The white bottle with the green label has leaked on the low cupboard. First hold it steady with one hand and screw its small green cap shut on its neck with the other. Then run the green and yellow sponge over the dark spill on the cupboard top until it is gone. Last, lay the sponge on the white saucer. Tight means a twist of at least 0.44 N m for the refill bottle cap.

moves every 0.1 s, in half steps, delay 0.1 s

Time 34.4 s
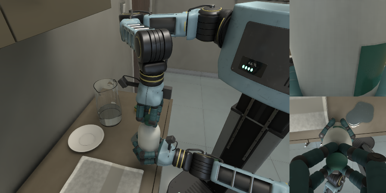C537 R504586335501600500528500596001t521492628i519509629m481507628r481487630e488538409 L494619338407500536536499593015t519516627i519485627m481484627r481515627e609596282

R503498501501464502500t499461502i500540501m500542501r500464500
R503500501499472503500t498479499i500526499m500526499r500476499
R504502500500484504500t499492499i500510499m500510499r500491499
R504504500501492511500t499500500
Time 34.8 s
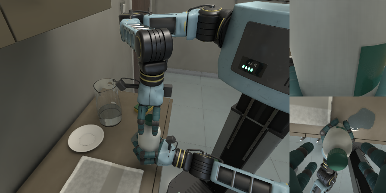C537 R504585335500600500510500600077t519453631i519546631m481547631r481454631e488538409 L495619338407499536536499593015t519516627i519485627m481484627r481515627e609595282

R507512500503500521500i500499500m500499500
R507520500504504532500
R507532500504508539500i500499500
R506544499503508542500e496504461
